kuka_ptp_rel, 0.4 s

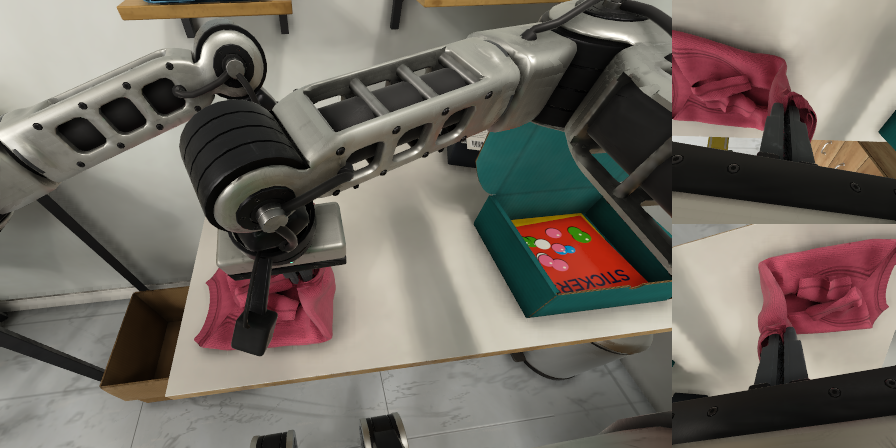R joints 93 9 -91 121 -98 97 -69, 304 7 932, 22 -8 -97, 1 100 -8, 3. L joints 76 21 -72 98 -92 94 73, 406 7 932, -11 -21 -97, -1 -98 21, 4. Torso joints 377. Base. Head -8 50. Camera 116 -11 1246, 64 -9 -77, -14 -99 0

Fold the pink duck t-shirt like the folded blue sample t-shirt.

R: PTP_REL {A1 -0.83, A2 -10.40, A3 -1.58, A4 -10.34, A5 -0.80, A6 -0.04, A7 0.16}
R: GRIP(0.8)
L: PTP_REL {A1 -3.97, A2 10.58, A3 2.50, A4 5.42, A5 1.47, A6 -2.91, A7 -5.93}
L: GRIP(0.5)
